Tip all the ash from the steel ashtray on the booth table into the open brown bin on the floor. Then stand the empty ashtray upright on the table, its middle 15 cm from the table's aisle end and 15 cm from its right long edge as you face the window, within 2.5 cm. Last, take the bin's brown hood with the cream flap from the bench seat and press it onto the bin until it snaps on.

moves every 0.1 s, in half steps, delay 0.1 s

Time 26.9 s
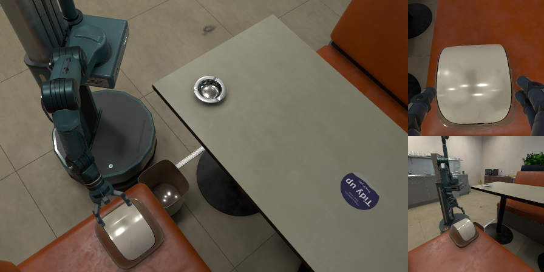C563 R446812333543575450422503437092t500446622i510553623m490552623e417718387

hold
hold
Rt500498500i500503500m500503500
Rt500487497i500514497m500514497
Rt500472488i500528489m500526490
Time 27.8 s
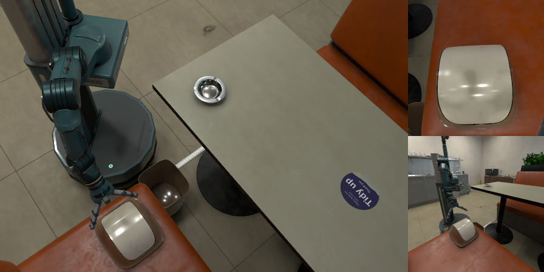C563 R447812333543575450422503437106t500410603i510590605m490590605e417718387

hold
hold
R508516497506500504500t500501501i500499502m500501499
R514534491512498511500t500504504i500496504m500499501
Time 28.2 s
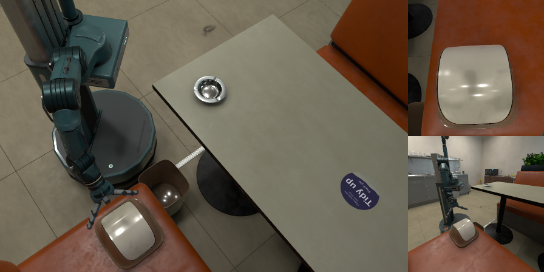C563 R447813333542577452422503437106t500407600i510593602m490592603e418719387

R518542490515498514500t500503503i500499501m500501499
R518540490515500514500t500506506i500496504m500496504
R513532489511500509500t500499498i500499501m500498502
R510524492506500506500t500500499i500496503m500496504
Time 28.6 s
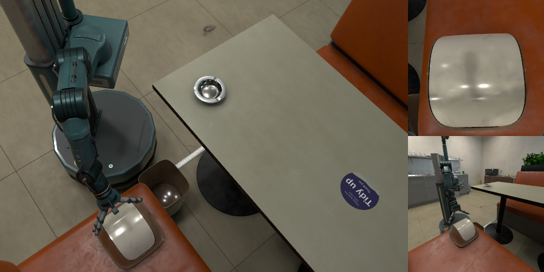C563 R450822330535585461423503437106t500413607i510589606m490590605e423726383

R509520495m500497503
R507520496501500502500i500497503m500496503
R507518496t500502501i500498501
R507516496
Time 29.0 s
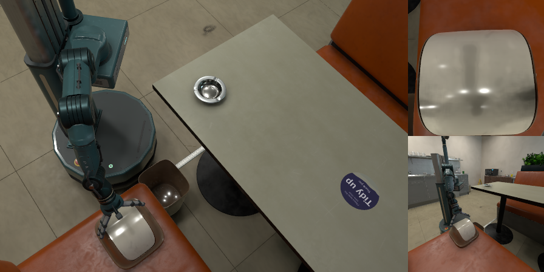C563 R452827329534586462423502437106t500412605i510585609m490585609e426730382

R503508497t500505504i500496503
Rt500502502i500501500
Ri500501499
Rt500503503i500496502m500496503
Rt500511509i500490506m500488508
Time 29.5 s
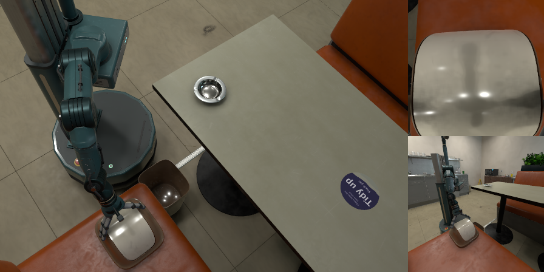C563 R452828328534586462423502437106t500416608i510584610m490585609e426731381

Rt500512509i500489508m500488508
Rt500512509i500489508m500490507
Rt500506503i500496502m500499500
Rt500518508i500488505m500489505
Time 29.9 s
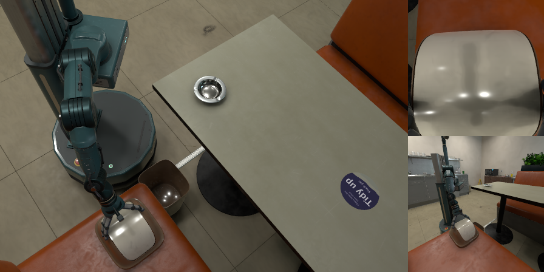C563 R452828328534586462423502437106t500423614i510575616m490577614e426731381

R501502502t500531511i500478508m500479509
Rt500535511i500474509m500475510
Rt500535511i500473509m500474510
Rt500535511i500473510
hold
R501502502501502502500m500474510
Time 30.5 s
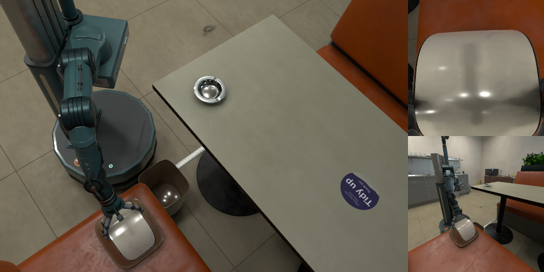C563 R453828328534586462423503436106t500426616i510573616m490576614e426731381

hold
hold
R500502500
R500492500e500494500
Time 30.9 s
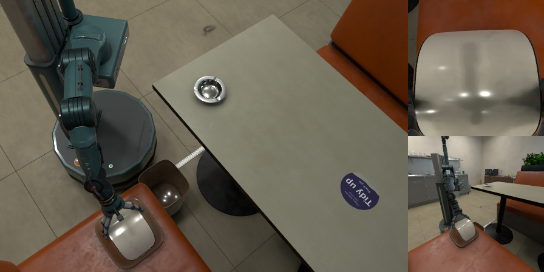C563 R452828329534586462423503437106t500426616i510574616m490576614e426731381

R500476500e500478500
R500460500t500533510i500472509m500473510e500462500
R501452502e500456500
R501458502e499460498
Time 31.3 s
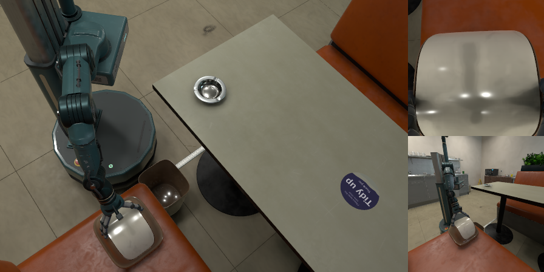C563 R452822328533586462422502437106t500426616i510573616m490576614e426726381

R499472503e499474498
hold
hold
Ri500473509m500472510
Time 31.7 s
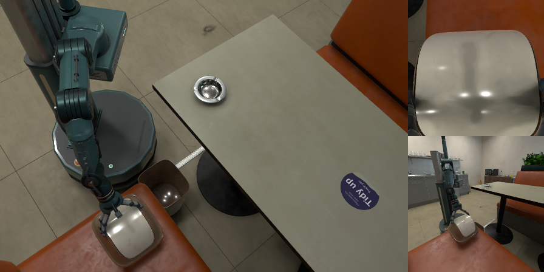C563 R452817328533587462422502437106t500426616i510573617m490576615e426720381

hold
hold
R508498516
R515496533499500498500
R520496548
